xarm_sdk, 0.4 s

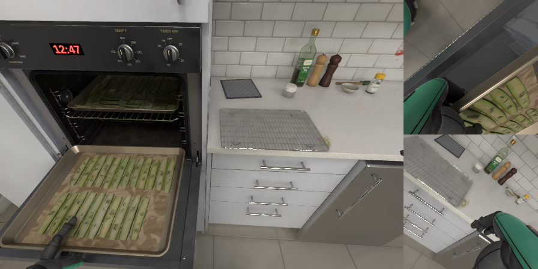R 371 -462 1101, 0 0 -100, 100 0 0, 96, tips 15 -12 123, 21 104 125, 4 106 125, -13 107 122, -28 104 102. L 297 367 894, 100 1 1, -1 3 100, 13, tips 15 -29 124, 21 -57 125, 3 -58 126, -13 -58 123, -28 -57 109. Camera 98 6 1427, 74 4 -67, 6 -100 0
right.set_servo_cartesian([370.9, -461.7, 1100.9, -180.0, 0.1, 90.1])
right.set_gripper_position(850)
right.move_thumb(15.0, -12.3, 123.0)
right.move_index(20.9, 104.1, 124.8)
right.move_middle(4.0, 106.2, 125.2)
right.move_ring(-12.5, 107.0, 121.5)
right.move_little(-28.1, 104.4, 102.2)
left.set_servo_cartesian([296.6, 366.6, 893.7, 89.3, 1.7, 90.7])
left.set_gripper_position(116)
left.move_thumb(15.3, -29.4, 124.1)
left.move_index(21.1, -57.4, 125.0)
left.move_middle(3.3, -57.5, 126.1)
left.move_ring(-13.3, -57.5, 123.3)
left.move_little(-27.9, -57.3, 109.5)

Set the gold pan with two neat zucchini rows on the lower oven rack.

right.set_servo_cartesian([370.1, -462.7, 1100.8, -180.0, 0.0, 90.1])
right.move_thumb(14.9, -12.0, 123.1)
right.move_index(21.0, 105.1, 124.4)
right.move_middle(4.0, 106.3, 125.1)
right.move_ring(-12.6, 106.7, 121.6)
left.set_servo_cartesian([297.4, 400.9, 891.5, 87.4, 2.5, 90.8])
left.set_gripper_position(0)
left.move_thumb(15.7, -32.8, 123.7)
left.move_index(20.4, -46.4, 120.8)
left.move_middle(4.8, -46.5, 121.0)
left.move_ring(-12.0, -48.9, 119.9)
left.move_little(-25.7, -51.2, 108.2)
